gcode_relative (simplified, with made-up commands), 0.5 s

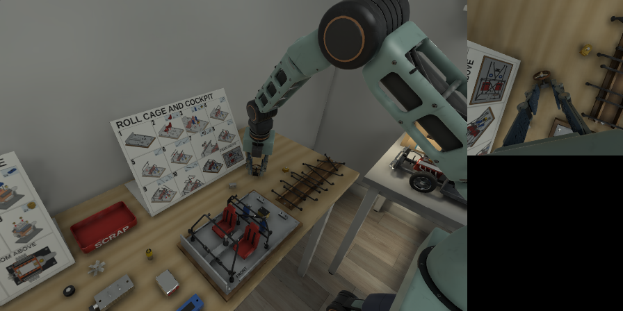R 597 -115 34, 13 -20 -97, -82 -57 0, 30. Base. Camera 170 442 596, 57 -58 -59, -69 -72 4

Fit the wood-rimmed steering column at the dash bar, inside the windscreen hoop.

G91 G1 X1.5 Y-1.7 Z-7.8
